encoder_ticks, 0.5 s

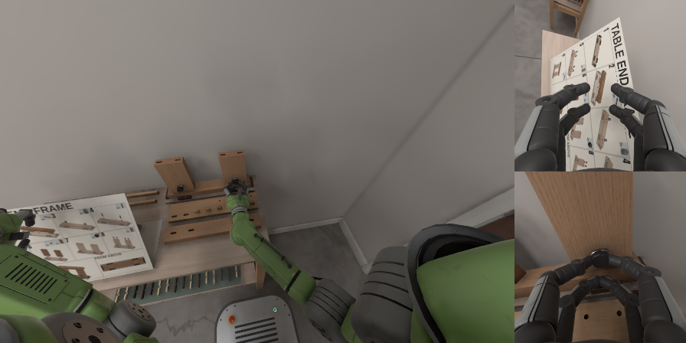R joints -37 -38 72 51 95 41 -10, 584 4 924, 97 3 -23, -1 -98 -18, 18, tips 18 -16 146, 18 18 146, -18 4 146, -18 -5 145. L joints 50 -27 81 92 135 126 -94, 376 551 1131, 45 54 -71, 88 -13 46, 29, tips 18 23 147, 18 -23 147, -18 -23 147, -18 22 146. Torso joints 709. Base. Camera 109 -12 1553, 65 -12 -75, -17 -98 0
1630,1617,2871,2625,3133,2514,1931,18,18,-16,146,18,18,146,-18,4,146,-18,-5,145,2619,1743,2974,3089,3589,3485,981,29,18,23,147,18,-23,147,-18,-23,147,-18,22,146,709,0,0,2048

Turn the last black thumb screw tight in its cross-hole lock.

1662,1632,2776,2725,3186,2407,2222,3,18,12,131,18,-22,122,-18,-34,117,-18,32,118,2618,1743,2974,3089,3588,3485,981,30,18,23,147,18,-23,147,-18,-22,147,-18,22,146,709,0,0,2048
